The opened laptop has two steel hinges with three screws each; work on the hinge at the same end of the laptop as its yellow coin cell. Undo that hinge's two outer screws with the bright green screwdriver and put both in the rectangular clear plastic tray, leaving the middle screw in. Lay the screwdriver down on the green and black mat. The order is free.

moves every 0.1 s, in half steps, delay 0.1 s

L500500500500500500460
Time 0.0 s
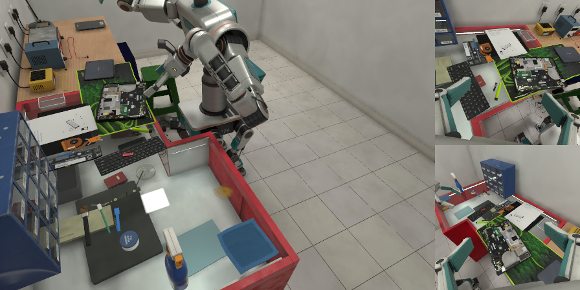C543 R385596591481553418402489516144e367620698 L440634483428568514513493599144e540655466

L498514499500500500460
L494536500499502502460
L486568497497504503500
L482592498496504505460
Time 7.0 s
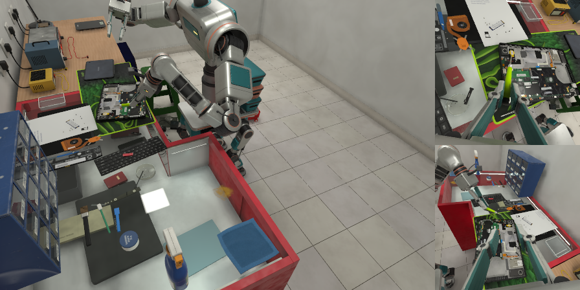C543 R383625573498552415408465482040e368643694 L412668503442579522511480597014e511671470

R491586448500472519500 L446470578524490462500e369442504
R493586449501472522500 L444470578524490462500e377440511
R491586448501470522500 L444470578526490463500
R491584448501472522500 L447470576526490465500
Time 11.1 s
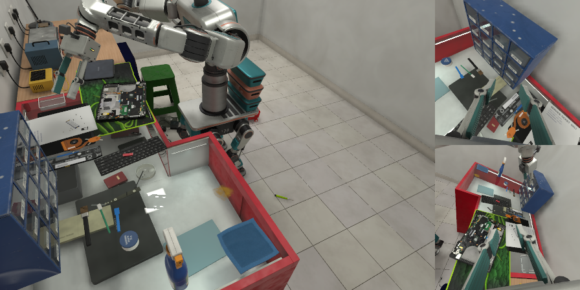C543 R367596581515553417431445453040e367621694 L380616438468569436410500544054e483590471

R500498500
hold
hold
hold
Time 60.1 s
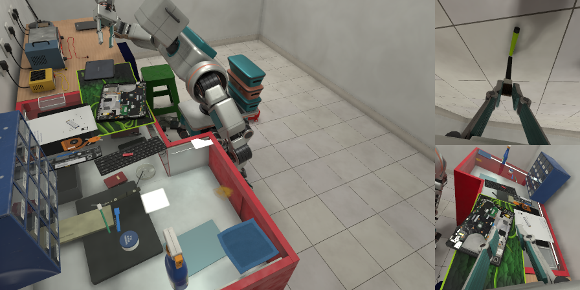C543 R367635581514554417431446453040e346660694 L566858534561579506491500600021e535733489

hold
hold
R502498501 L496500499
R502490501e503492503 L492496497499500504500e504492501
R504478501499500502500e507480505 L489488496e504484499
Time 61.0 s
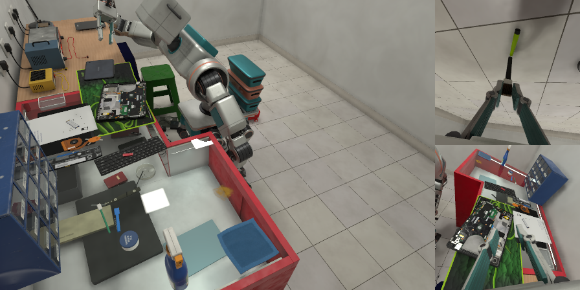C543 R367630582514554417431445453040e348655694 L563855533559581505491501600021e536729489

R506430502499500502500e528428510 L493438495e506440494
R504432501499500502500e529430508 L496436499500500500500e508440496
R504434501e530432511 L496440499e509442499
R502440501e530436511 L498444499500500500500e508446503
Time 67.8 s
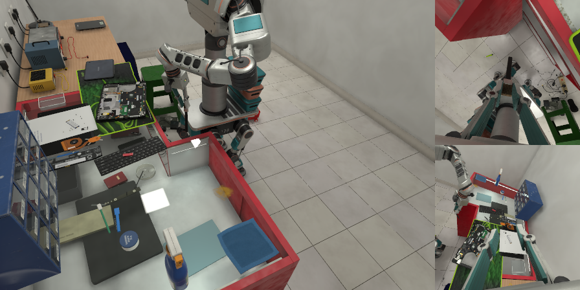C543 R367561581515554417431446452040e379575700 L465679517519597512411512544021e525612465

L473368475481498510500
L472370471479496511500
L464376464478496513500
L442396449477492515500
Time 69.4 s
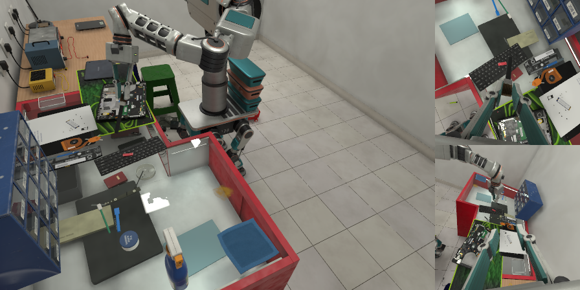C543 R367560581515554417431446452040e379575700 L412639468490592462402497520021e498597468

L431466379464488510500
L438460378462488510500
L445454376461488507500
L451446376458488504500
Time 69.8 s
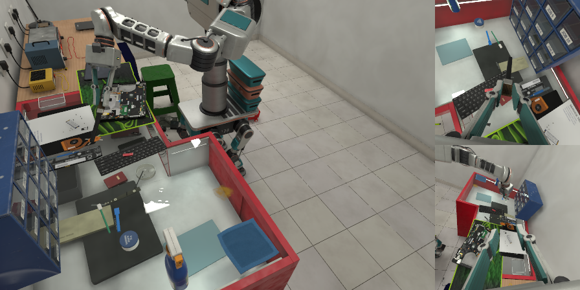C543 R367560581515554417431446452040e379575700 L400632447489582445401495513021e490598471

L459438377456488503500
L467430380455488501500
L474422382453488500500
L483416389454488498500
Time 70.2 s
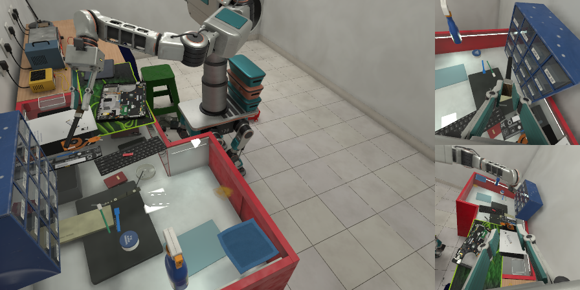C543 R367560581515554417431446452040e379575700 L393622427494567426400497506021e481596476

L490416399455490496500
L494428417462492495500
L497444437470494495500
L498468465
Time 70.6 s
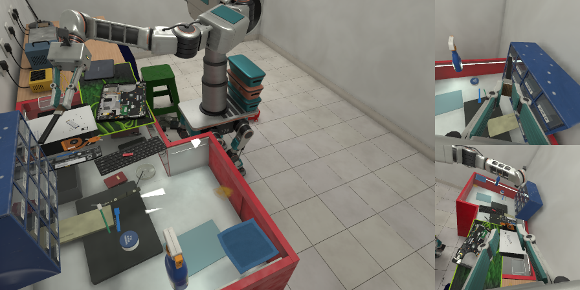C543 R367560581515554417431446452040e379575700 L392608410500548412400499499021e474591480

hold
L499498496496500499500
hold
hold
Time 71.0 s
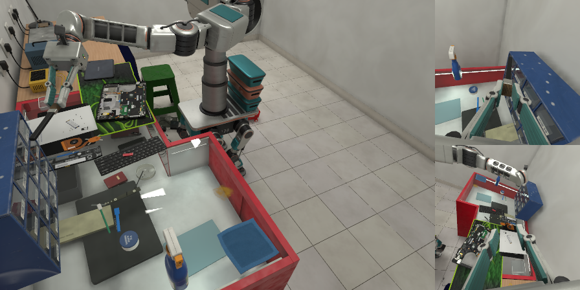C543 R367560581515554417431446452040e379575700 L391605407502543410400500498021e473590481

hold
R500506500 L500506500
R500514500e499514502 L500516500e500524500
R500528500e497528501 L498528499e498542499
R498540499e496542501 L498542499e496562499
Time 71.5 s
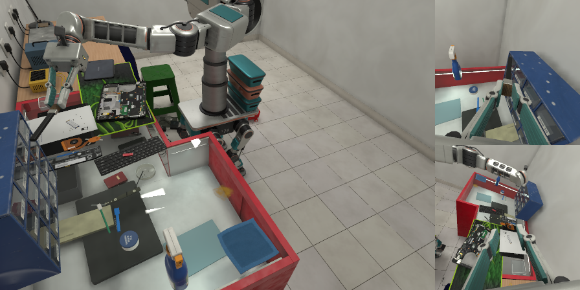C543 R367561581515554417431446452040e379576700 L391606407502543410400500498021e472590481

R496552499e494552500 L498552499e497572497
R496560499e491558501 L499562497e498578495
R498570499501500498500e490566503 L501572498e496584492
R496566499e489564502 L499568497499500497500e496580492
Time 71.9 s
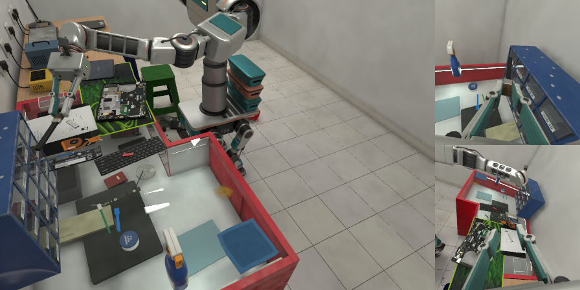C543 R366570581515554417431446452040e378584701 L391615407502543410400500498021e472602481

R497558497e487558500 L498560499e495574490
R497556497e485558499 L498558499501500498500e496574488
R498558499e484562498 L498560499e495578485
R496562499501500498500e482566498 L498564499e495582485
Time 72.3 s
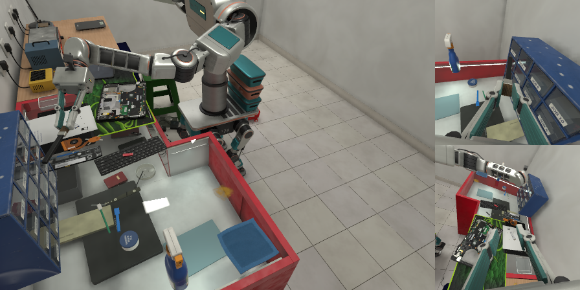C543 R366580581515554417430446452040e376594701 L391626407502543410400501499021e471615479

R496558499e480562497 L498562499e495580485
R498552499501500498500e480558497 L498556499499500497500e495576485
R500550500e480556497 L500554500e493574483
R498552499e478558496 L500552500e492576482
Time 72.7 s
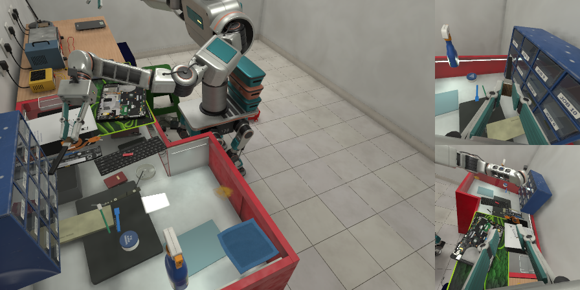C543 R365591581516554417430447452040e372605701 L391637407502543410400501499021e470629476

R496554499501500498500e476560496 L498554499e492578482
R496554499e474560497 L498556499e489582483
R498550499e474560497 L501552498e489582483
R500554500e472560496 L501554498e489584483
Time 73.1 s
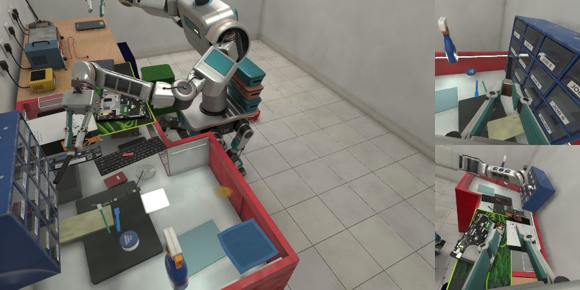C543 R365600581516554417429448452040e368616700 L390646407502543410400502499021e469642473

R500550500e472560494 L501550498e486582484
R500550500e472560494 L500550500501498498500e486582486
R500546500e470558494 L500546500e484582486
R500548500e469560493 L500548500e482588485
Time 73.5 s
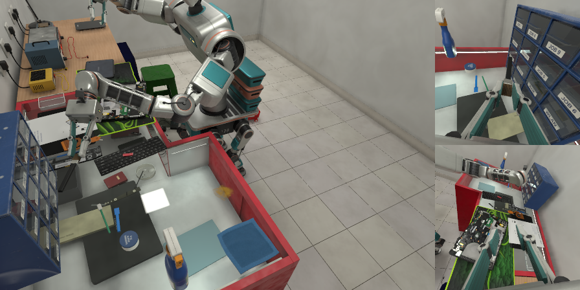C543 R365609581516554418429448452040e364626700 L390655407502543410400502499021e468657471

R502550501e467564490 L500548500e481594487
R504550501e467564490 L502546501497500501500e481596489
R506546502499500502500e469562491 L502542501e479596493
R508540503e469556491 L504536501e476592496
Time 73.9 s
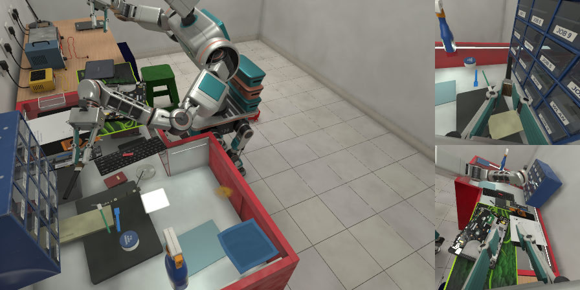C543 R365617581516554418429448452040e358637698 L390663407502544410400503499021e464672468

R506532502e471550487 L504528501499498502500e471588498
R506522502499500502500e475540487 L502516501499498504500e468574501
R486538486505500493500e499520497 L502508494500500500500
hold
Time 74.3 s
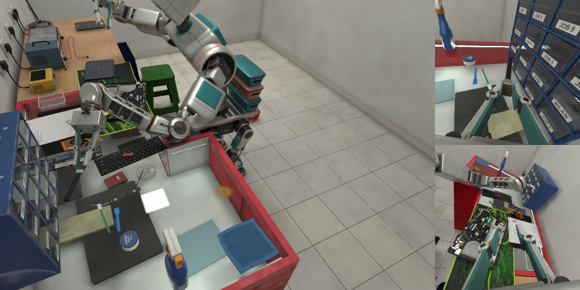C543 R371611583511552416433441454040e356636698 L391666407502543410400502498021e462680468

hold
R488520493
L503500499
L501504498e506494494
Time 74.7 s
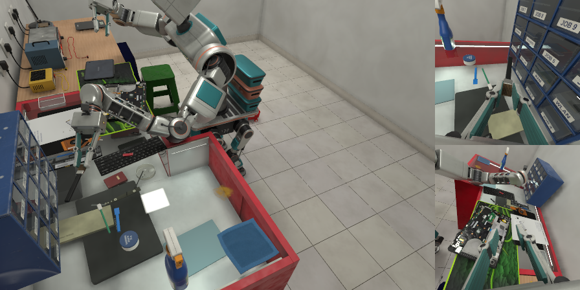C543 R366621581515554417430447453040e356642698 L391666407502543410400502499021e463680468

Le509488488
L501500498e512478485
Le511478487
hold
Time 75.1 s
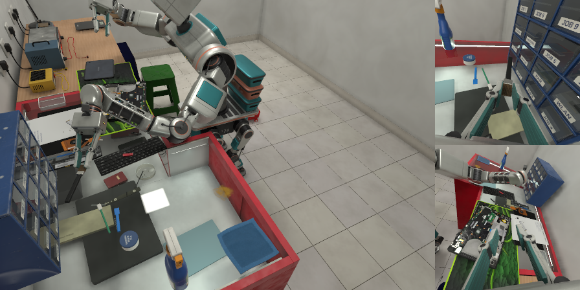C543 R366621581515554417430447453040e355642698 L391667406502543410400502499021e464678465

L501504498
hold
hold
L499498502e503492497
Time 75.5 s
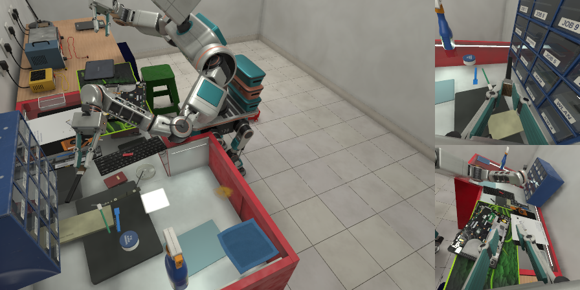C543 R366621581515554417430447453040e355642698 L391667406502543410400502499021e465677465

Le511478487
Le516462478
Le521452476
Le521446476
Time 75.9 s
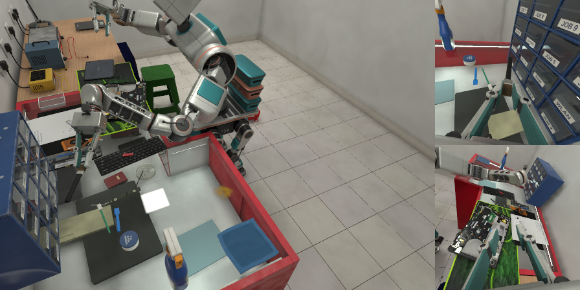C543 R366621581515554417430447453040e355642698 L391666406502542409400502499021e466674463

Le521444478
Le520444480
Le517444483
Le516442485
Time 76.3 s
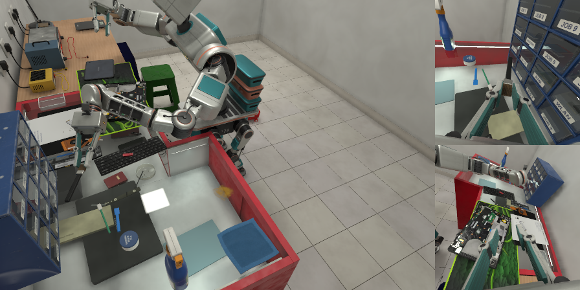C543 R366621581515554417430447453040e356642698 L391666406502542409400502499021e470665459

Le513442488
hold
Le506474496
hold
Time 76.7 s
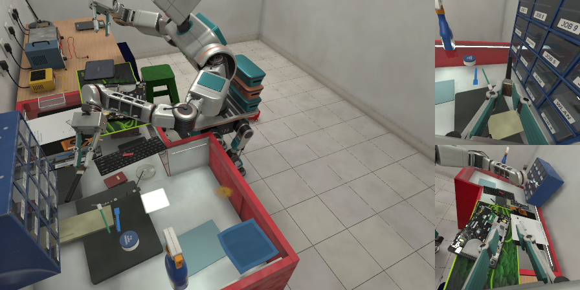C543 R366621581515554417430447453040e355642698 L391666406502542409400502499021e472655457

hold
hold
L502516482500492500500
L503532463502482501500
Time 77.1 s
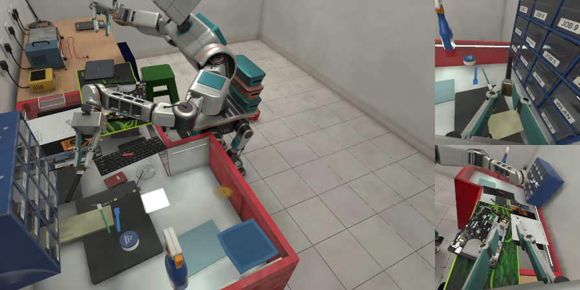C543 R366621581515554417430447453040e356642698 L391667406502543410400502499021e472654457

L503550444501472503500
L502558435503468503500
L504564431503466503500
L504564429503466503500
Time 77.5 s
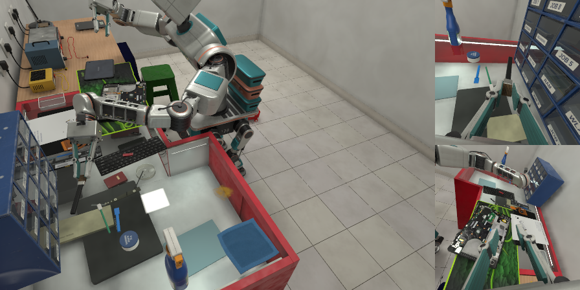C543 R366621581515554417429447453040e355642698 L391673398514544411401501485021e466656460

L503560437501470503500
L504554448501476503500
L504544461499486502500
L502538471
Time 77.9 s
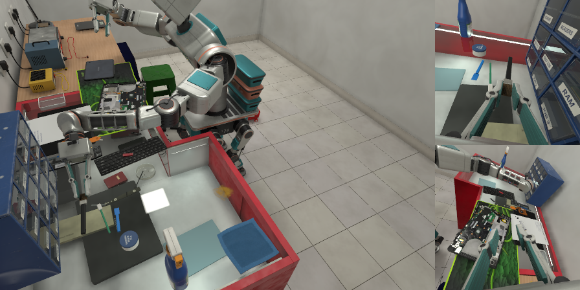C543 R365621581515554417429447453040e355642698 L392684387530546417406501466021e453657467

L499534478
L499532485500500500500
L499526491
L499520497
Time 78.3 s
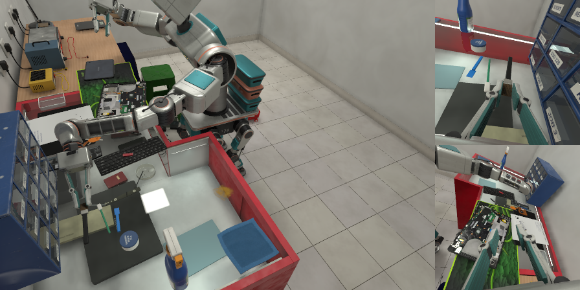C543 R366621581515554417430447453040e355642698 L392690383532546417407500464021e449658470

L500512500
L500506500500500500514
hold
hold
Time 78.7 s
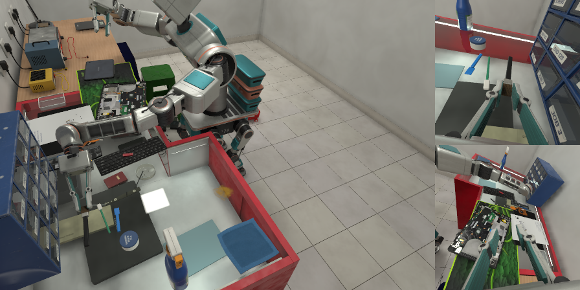C543 R366621581515554417430447453040e356642698 L392692383532546417407500464021e448659471

hold
hold
hold
L500498500
L499486504
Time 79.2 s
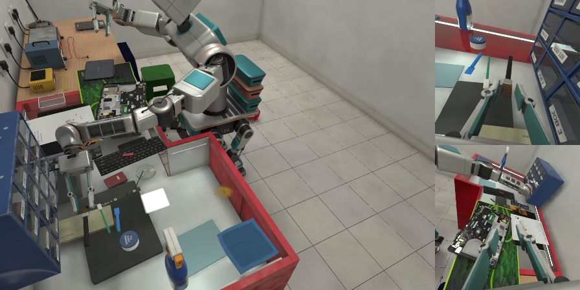C543 R366621581515554417429447453040e356642698 L392693383532546417407500464035e448659471

L497472509
L496462518500502500500
L495460526500506500500
L496458541500514500500e552492463
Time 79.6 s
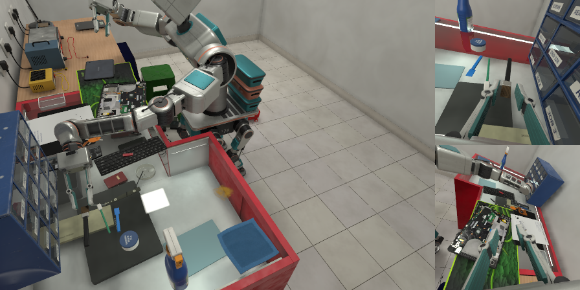C543 R366621581515554417430447453040e356642698 L392689384532546417407500464035e449658470

L495452560500522500500
L497444580500532500500
L496438592502536501500
L498438595503538499500
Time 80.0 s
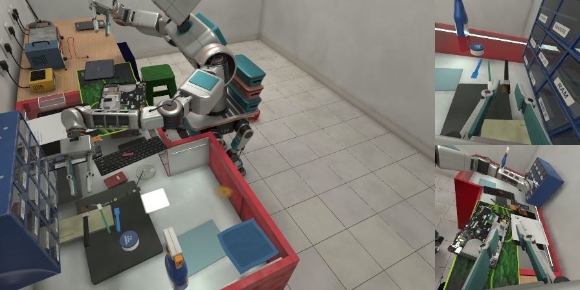C543 R366621581515554417430447453040e356642698 L391681393522546414403500475035e459657463

L497440590503534499500
L497450573501528498500e543486481
L497464554500520500500
L497480531501512498500
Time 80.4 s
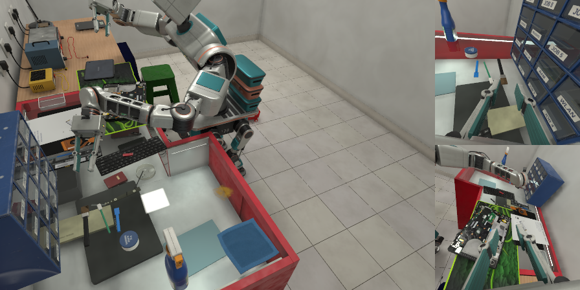C543 R366621581515554417430447453040e355642698 L390671409503547412400500497035e471656458

hold
hold
L500500500
hold
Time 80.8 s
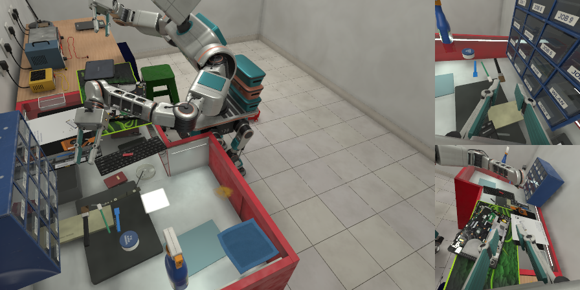C543 R366621581515554417430447453040e355642698 L390668412498547412400500502035e472655457

L500498500
R502490501499500502500e504490501 L500486500499500502500e501498503
R506474502e511474504 L502468501499500504500e501492509
R509454503499500504500e521454507 L504448501e503478516
R511438504499500504500e527438508 L505434504499500504500e502464524
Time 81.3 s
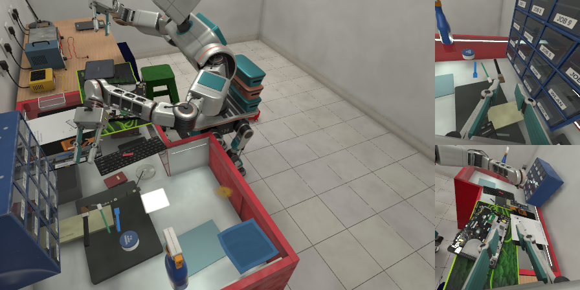C543 R366618581515554417430447453040e357638698 L390665412498546411400499502035e473654458

R507432505e531430507 L503428503e502454529
R504430501499500502500e532426505 L502428501499500502500e502450530
R502436501e532430505 L500436500e502448530
R502442501e532434505 L502444501e504446529
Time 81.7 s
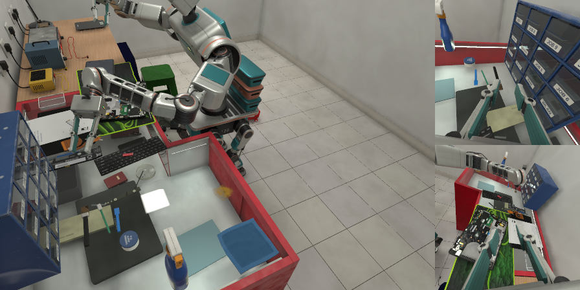C543 R367608582514554417431445453040e361629699 L391653413497546411400498502035e473647462

R500448500e531436507 L499450502e504444529
R496450499e530438506 L500452500e504444529
R496452499e528438504 L500452500e502444529
R498452499e526440503 L500452500e502446529
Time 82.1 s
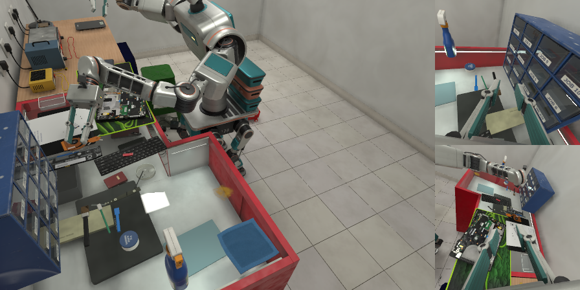C543 R368598582514554417431445453040e366617700 L391643413497546411400497502035e473638467

R496452499501500498500e526440503 L497454501e501446528
R496454499e525440503 L498456499501500498500e501448528
R496456499e523442502 L498460499e499450527
R496458499e521446501 L498460499e499452525
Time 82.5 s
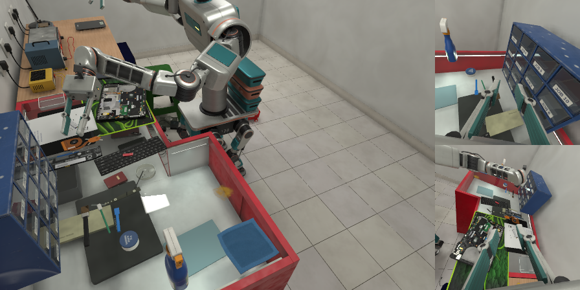C543 R367589582514554417431445453040e371607700 L391635413498546411400498501035e473628472

R496458499501502498500e520446499 L497462501501502498500e499454525
R494456498e518444498 L498458499e497454525
R494458498e516444497 L498462499e497458526
R494466498501500498500e515448501 L498470499501500498500e495462526
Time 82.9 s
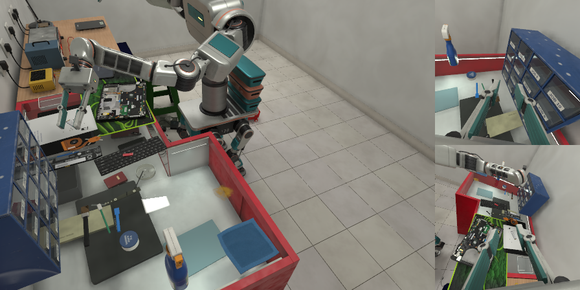C543 R367582581515554417430446453040e374598700 L390628413498546411400499502035e473620476

R494478498e510462502 L498484499e494476521
R494492498 L498496499501500498500e495494515
Le497506508
hold
